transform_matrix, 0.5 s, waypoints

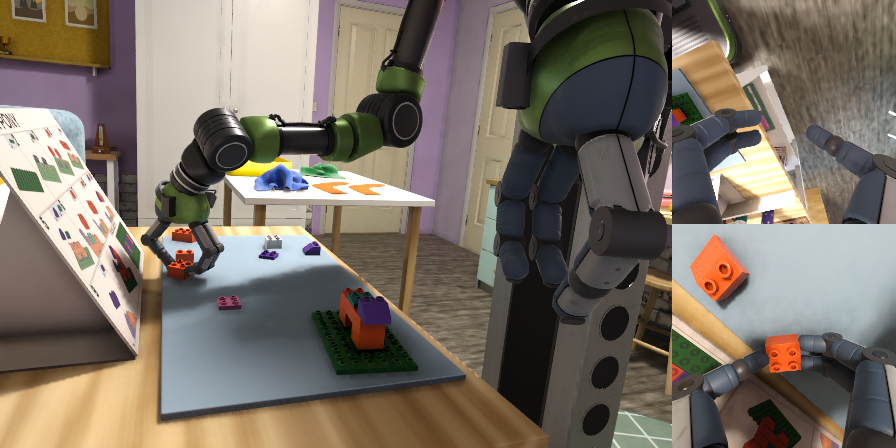R 586 -130 16, 0 0 -100, -82 58 0, 26, tips 0 -22 128, 12 21 130, -12 21 130. L 416 471 191, 1 1 -100, 43 90 1, 43, tips 0 31 129, 12 -30 131, -12 -30 130. Base. Camera 617 661 278, -35 -91 -21, -94 34 7
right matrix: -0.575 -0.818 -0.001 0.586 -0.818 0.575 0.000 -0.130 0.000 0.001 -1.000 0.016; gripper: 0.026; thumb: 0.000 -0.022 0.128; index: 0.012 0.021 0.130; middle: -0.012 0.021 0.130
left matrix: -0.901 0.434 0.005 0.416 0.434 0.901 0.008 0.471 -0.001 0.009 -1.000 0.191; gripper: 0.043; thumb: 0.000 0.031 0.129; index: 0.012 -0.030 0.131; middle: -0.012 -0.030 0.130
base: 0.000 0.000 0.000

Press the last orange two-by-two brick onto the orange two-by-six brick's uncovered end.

right matrix: -0.309 -0.951 -0.002 0.460 -0.951 0.309 -0.001 0.018 0.001 0.002 -1.000 0.066; gripper: 0.011; thumb: 0.000 -0.009 0.122; index: 0.012 0.010 0.126; middle: -0.012 0.010 0.125
left matrix: -0.901 0.434 0.005 0.416 0.434 0.901 0.007 0.471 -0.001 0.009 -1.000 0.191
